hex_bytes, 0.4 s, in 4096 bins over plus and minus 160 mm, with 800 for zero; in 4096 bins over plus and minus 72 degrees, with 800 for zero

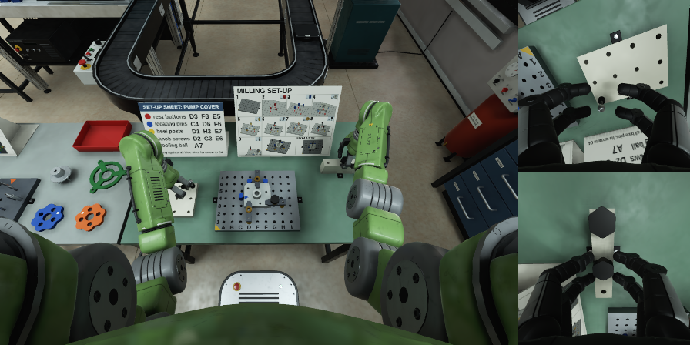R 356 729 478, 0 100 0, 2 0 -100, 27, tips 18 -21 147, 18 22 147, -18 21 147, -18 -22 147. L -300 693 326, 0 100 0, -94 0 34, 34, tips 19 25 131, 18 -25 130, -18 -26 131, -18 25 131. Base. Head 0 60. Camera 812, 0 87 50, 100 0 0

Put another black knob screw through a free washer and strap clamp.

800800800800800800E5F80085B7FF8007AF8008007B0800800851800800800800800800800BBF800800800800800800800800800800800800800800800800800
